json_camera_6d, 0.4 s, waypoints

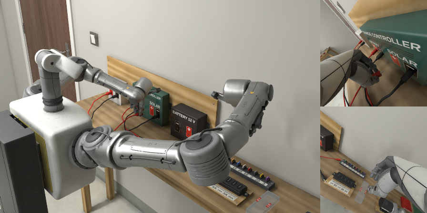R 303 97 1270, -1 89 46, 72 -31 62, 25, tips 15 30 134, 26 71 135, 7 71 135, -11 44 71. L -115 34 1944, 3 88 47, 48 41 -78, 10, tips 17 -38 134, 26 -64 136, 6 -65 135, -11 -46 60. Base. Camera 1859, 1 -89 -45
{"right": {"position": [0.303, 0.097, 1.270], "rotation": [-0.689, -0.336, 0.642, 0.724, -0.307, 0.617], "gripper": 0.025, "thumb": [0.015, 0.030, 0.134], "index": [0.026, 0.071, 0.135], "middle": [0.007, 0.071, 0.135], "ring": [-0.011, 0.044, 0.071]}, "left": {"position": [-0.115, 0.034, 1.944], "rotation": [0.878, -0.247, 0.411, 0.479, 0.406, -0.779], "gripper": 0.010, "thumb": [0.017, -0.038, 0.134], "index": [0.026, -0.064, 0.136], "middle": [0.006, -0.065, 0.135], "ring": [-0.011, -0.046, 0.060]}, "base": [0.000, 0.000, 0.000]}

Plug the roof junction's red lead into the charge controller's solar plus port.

{"right": {"position": [0.303, 0.097, 1.270], "rotation": [-0.689, -0.336, 0.642, 0.724, -0.308, 0.617], "gripper": 0.025, "thumb": [0.015, 0.029, 0.134], "index": [0.026, 0.071, 0.136], "middle": [0.007, 0.072, 0.135], "ring": [-0.011, 0.044, 0.071]}, "left": {"position": [-0.100, 0.036, 1.954], "rotation": [0.812, -0.305, 0.498, 0.583, 0.379, -0.718], "gripper": 0.000, "thumb": [0.019, -0.066, 0.122], "index": [0.022, -0.048, 0.130], "middle": [0.006, -0.052, 0.129], "ring": [-0.011, -0.046, 0.061]}, "base": [0.000, 0.000, 0.000]}
